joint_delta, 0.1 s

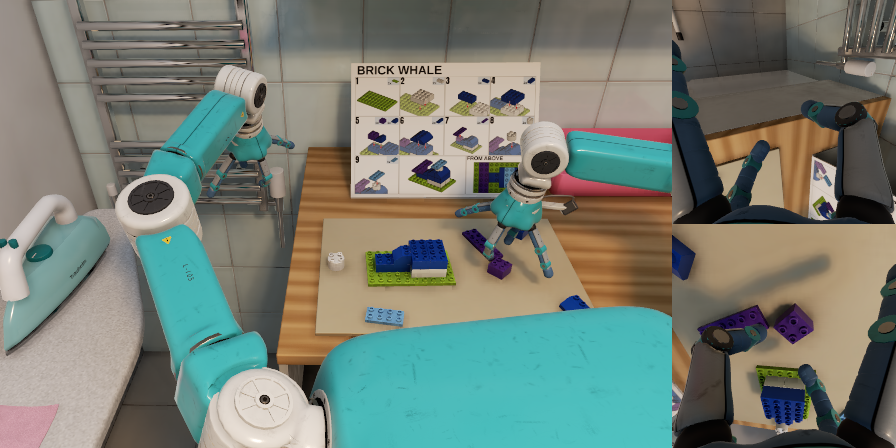R joints 93 58 -67 109 95 -86 -55, 471 -158 64, 15 11 -98, -60 80 0, 46, tips 0 -30 123, 96 0 108, 0 30 123, -96 0 109. L joints 100 48 -68 55 -96 86 62, 682 280 139, 36 0 -93, 77 56 30, 46, tips 0 30 123, 96 0 108, 0 -30 123, -96 0 109. Torso joints 300. Base. Camera -261 229 667, 81 -10 -58, -13 -99 -1

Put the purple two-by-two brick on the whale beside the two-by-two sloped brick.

R498498498500497501499499t500500500i501500500m500500500r500500500 L500500500500500500500499t500500500i499500501m500500500r500500500 B500500500
